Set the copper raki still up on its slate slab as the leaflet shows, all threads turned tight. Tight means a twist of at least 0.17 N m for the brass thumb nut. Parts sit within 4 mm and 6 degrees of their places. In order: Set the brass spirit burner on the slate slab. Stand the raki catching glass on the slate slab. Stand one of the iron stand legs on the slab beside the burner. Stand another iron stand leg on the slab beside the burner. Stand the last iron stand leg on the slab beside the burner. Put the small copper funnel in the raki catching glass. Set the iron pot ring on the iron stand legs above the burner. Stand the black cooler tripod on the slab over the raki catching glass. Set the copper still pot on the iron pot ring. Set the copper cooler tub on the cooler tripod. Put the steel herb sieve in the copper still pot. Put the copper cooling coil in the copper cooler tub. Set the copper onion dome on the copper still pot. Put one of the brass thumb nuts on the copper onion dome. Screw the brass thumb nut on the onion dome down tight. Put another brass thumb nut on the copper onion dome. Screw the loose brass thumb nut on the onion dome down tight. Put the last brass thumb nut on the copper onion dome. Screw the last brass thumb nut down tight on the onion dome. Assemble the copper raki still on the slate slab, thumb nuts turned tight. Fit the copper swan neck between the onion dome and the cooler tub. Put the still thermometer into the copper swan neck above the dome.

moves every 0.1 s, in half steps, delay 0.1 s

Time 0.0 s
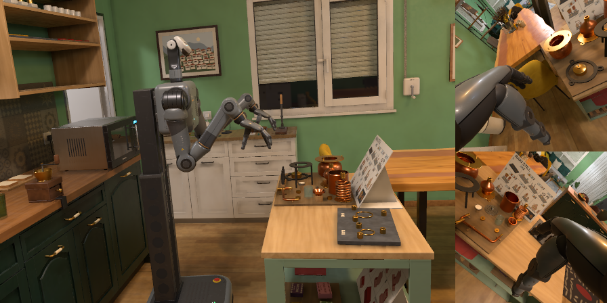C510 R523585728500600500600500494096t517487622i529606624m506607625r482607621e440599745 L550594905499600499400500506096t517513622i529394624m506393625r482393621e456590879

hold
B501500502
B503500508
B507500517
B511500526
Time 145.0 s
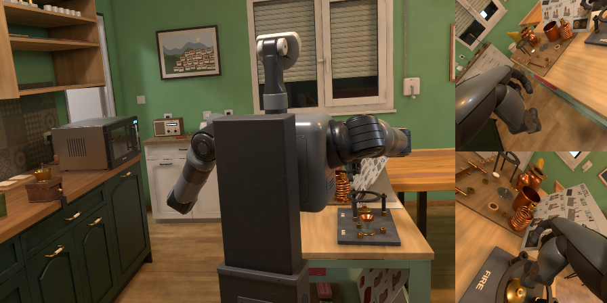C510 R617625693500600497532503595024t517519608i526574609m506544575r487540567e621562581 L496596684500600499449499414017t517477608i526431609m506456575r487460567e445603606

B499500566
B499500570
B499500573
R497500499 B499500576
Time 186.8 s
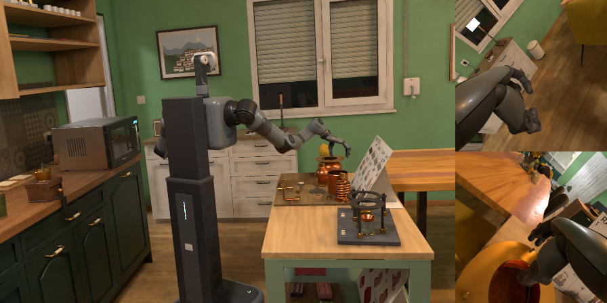C510 R649634846509600498598490480066t517506623i527588624m506588625r484588621e563595782 L460595925500600499436499423017t517477608i526431609m506456575r487460567e397603856

R498550501499500498500
R500528500
R500508500
hold
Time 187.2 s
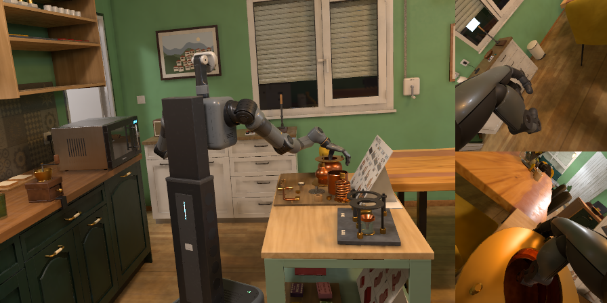C510 R649645846510599497598490481066t517506623i527588624m506588625r484588621e561595783 L460596925500600499436499423017t517477608i526431609m506456575r487460567e397603856

hold
Rt500504500i500496500m500497500r500498500
Rt500506500i499494500m500495500r500495500
Rt500506500m500495500
Rt500505500i499494500m500495500r500495500
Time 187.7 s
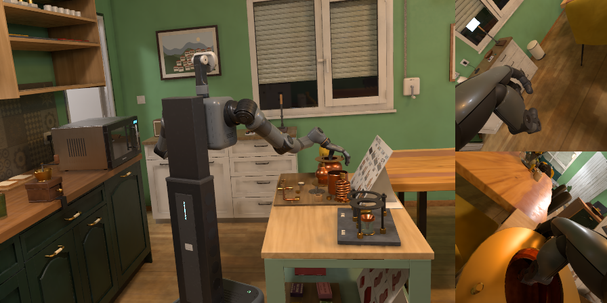C510 R649644846510599497598489481058t517509623i527584624m506585625r484585621e561595783 L460596925500600499436499423017t517477608i526431609m506456575r487460567e397603856

Rt500505500i500495500m500495500r500495500
Ri500495500m500495500r500495500
Rt500504500i500495500m500495500r500495500
Rt500504500i500495500m500495500r500495500
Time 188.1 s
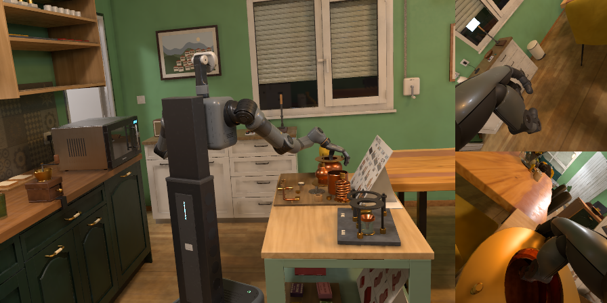C510 R649644846510599497598489481047t517515623i526578624m506579625r485579621e561595783 L460596925500600499436499423017t517477608i526431609m506456575r487460567e397603856

Rt500504500i500496500m500495500r500495500
Rt500503500i500496500m500495500r500495500
Rt500504500i500496500m500495500r500495500
Ri500496500m500495500r500495500
